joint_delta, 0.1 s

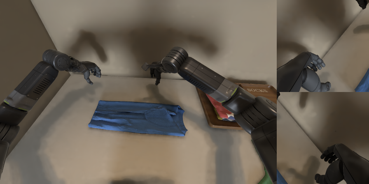R joints 77 21 -66 87 44 -73 41, 613 -28 920, 9 2 -100, 94 33 10, 46, tips 15 17 124, 21 77 126, 4 77 126, -12 78 122, -28 80 110. L joints 56 48 -35 90 61 -69 3, 600 303 906, 9 -4 -99, -93 35 -10, 45, tips 14 -17 125, 21 -77 125, 4 -77 125, -13 -78 122, -28 -80 110. Torso joints 242. Base. Head 6 41. Camera 120 10 1331, 69 7 -72, 10 -100 -1

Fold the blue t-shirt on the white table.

R497503504533521495485501t500500500i500500500m500500500r500500500l500500500 L494506506494550508426501t500500500i500500500m500500500r500500500l500500500 E501500
